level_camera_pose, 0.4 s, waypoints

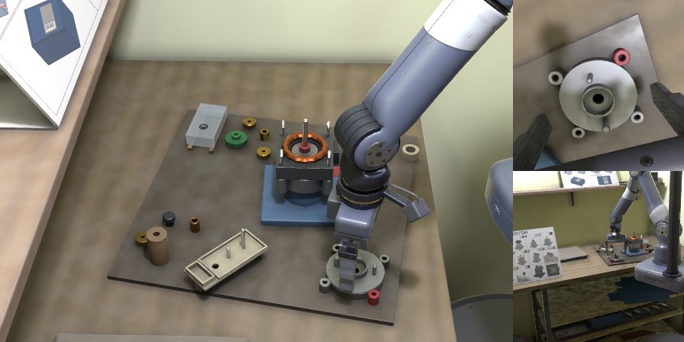R 131 882 826, 0 100 0, -32 0 -95, 105. Camera 942, -1 65 76, 100 2 0
R533721457500600500468500405105

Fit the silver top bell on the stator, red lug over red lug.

R533729457
